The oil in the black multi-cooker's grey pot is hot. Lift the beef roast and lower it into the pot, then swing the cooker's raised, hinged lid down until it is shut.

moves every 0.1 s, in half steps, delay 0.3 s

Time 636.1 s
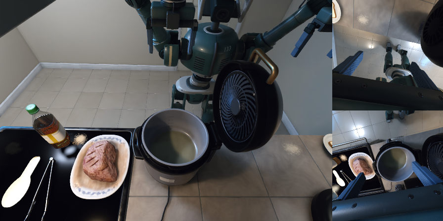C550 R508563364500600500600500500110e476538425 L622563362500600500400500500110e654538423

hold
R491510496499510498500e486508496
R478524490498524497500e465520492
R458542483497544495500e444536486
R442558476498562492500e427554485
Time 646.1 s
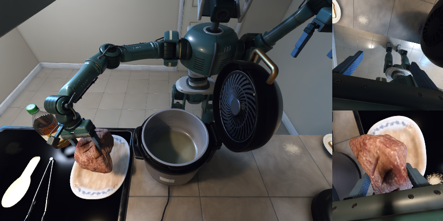C550 R430641324519597483402519500078e447589403 L622563362500600500400500500110e654538423

R543396507508498502490
R562404508508498502490
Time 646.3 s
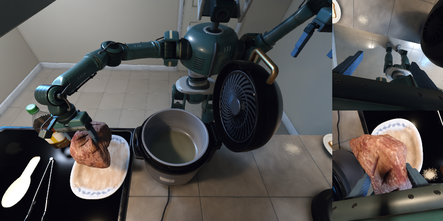C550 R431629324518597486402519500077e450584400 L622563362500600500400500500110e654538423

R581424509505498501490e514454513
R593444509505500501490e508460521
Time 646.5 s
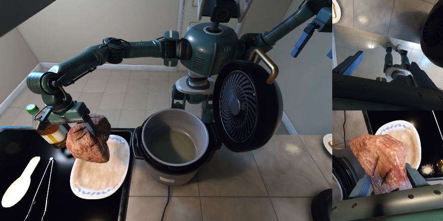C550 R434618324517598488402517501075e454579398 L622563362500600500400500500110e654538423

R600464509504500500500e505470516
R606478508504498500500e505478513
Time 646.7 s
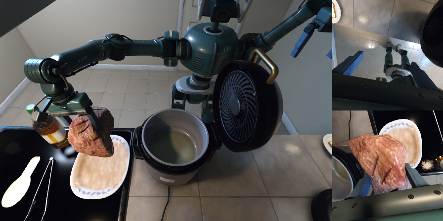C550 R442609325516598491401516501075e455574399 L622563362500600500400500500110e654538423

R609486509e507482508
R611490508503500498500e512484500
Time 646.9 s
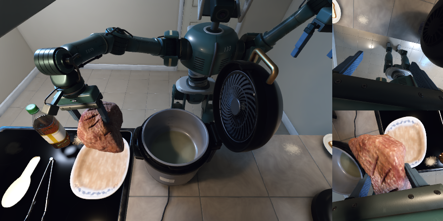C550 R452604326514599493401514501074e456571401 L622563362500600500400500500110e654538423

R609492509504500500500e519484493
R609492509e525482490
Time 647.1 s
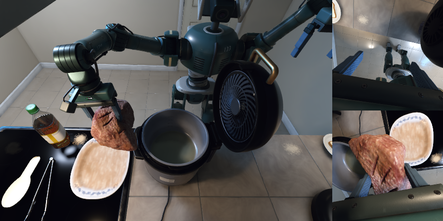C550 R464603327514599495401514500074e456569402 L622563362500600500400500500110e654538423

R609492509502498499500e530480487
R606490508503500498500e534480483
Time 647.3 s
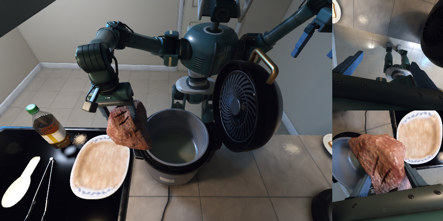C550 R475603327513599496401513501074e458567402 L622563362500600500400500500110e654538423

R597490509504500500500e536484479
R583492508e534486483
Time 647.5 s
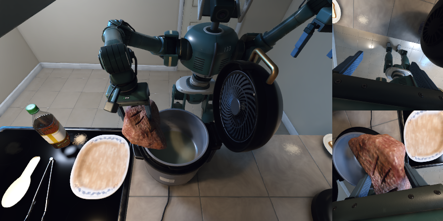C550 R487604328513599497401513500074e461565400 L622563362500600500400500500110e654538423

R561492506e527490487
R544490505e520492491
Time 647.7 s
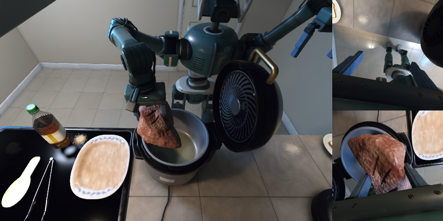C550 R499603329512599498401512501074e465563398 L622563362500600500400500500110e654538423

R523490503e510496494
R506492503502500499500e503498498
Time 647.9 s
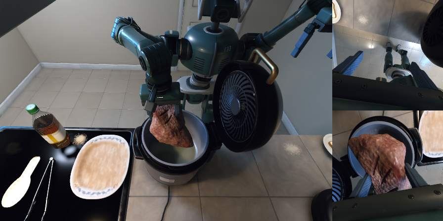C550 R507604330512599499401512500074e468562397 L622563362500600500400500500110e654538423

Re502498499
hold
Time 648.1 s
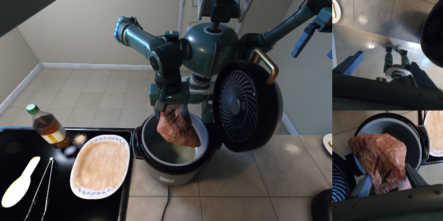C550 R511603330512599499401512500074e470562396 L622563362500600500400500500110e654538423

hold
hold
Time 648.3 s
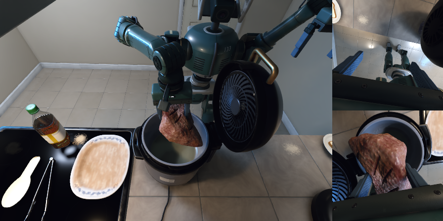C550 R512603330512599500401512500074e470562396 L622563362500600500400500500110e654538423

hold
R502490503501500497500
hold
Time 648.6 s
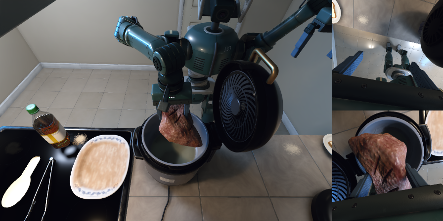C550 R512603330512599500401512500074e470562396 L622563362500600500400500500110e654538423

hold
hold
R499510503
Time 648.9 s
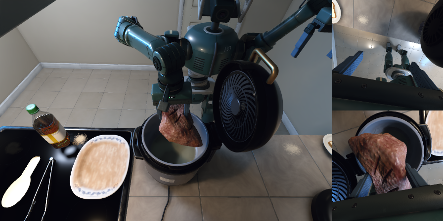C550 R512603330512599500401512500074e470562396 L622563362500600500400500500110e654538423

R499530503
R499552503
R500564500
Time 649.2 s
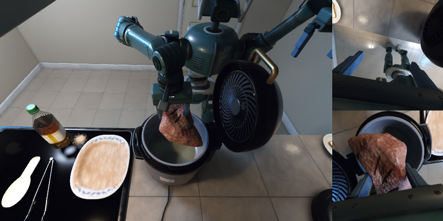C550 R512603330512599500401512500074e469562396 L622563362500600500400500500110e654538423

R501576502e485524495
R501580502e485524495
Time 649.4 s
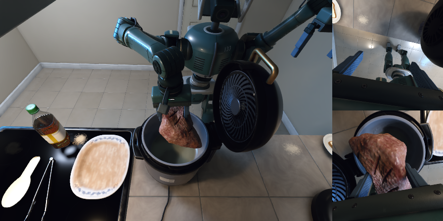C550 R512609331512599500401512500074e467564395 L622563362500600500400500500110e654538423

R501580502e486528492
R501574502e491526492
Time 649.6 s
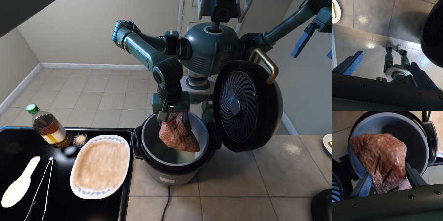C550 R512617330512599500401512501074e466567395 L622563362500600500400500500110e654538423

R501564502
R501548502
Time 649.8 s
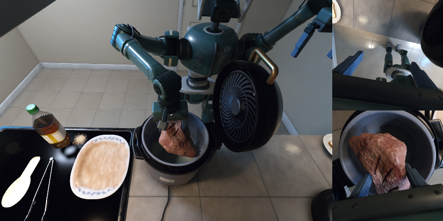C550 R512627331512599500401512501073e464570394 L622563362500600500400500500110e654538423

R501534502
R499526503
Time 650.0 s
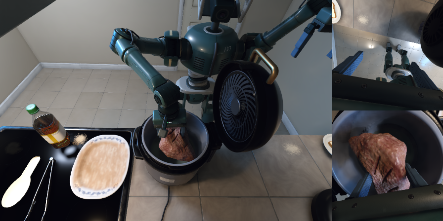C550 R512637331512599501401512501073e464573393 L622563362500600500400500500110e654538423

R501522502
R501522502
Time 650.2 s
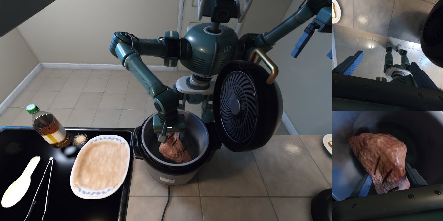C550 R512642331512599500401512501073e463575392 L622563362500600500400500500110e654538423

R501520502
R501520502
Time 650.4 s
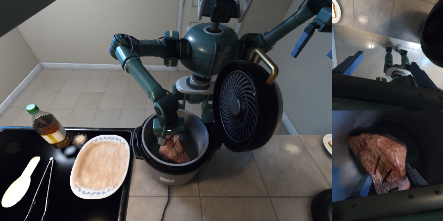C550 R511646330512599500401512501073e463576391 L622563362500600500400500500110e654538423

R501522502e494522494
R501522502e493524495
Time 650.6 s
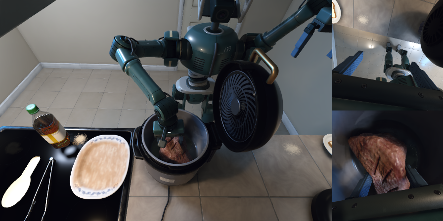C550 R511649330512599500401512501073e463578391 L622563362500600500400500500110e654538423

R501514502
hold
